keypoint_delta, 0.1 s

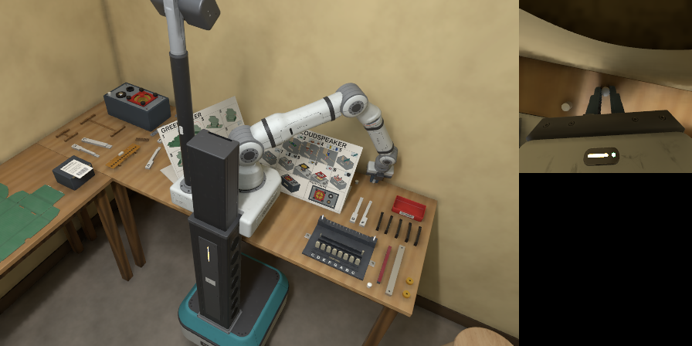R 598 1192 1267, 5 95 32, 98 1 -19, 14. Base. Camera 2012, 3 68 73, 100 -5 0

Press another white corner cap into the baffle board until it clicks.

R500479500514500497486500503 B500500500
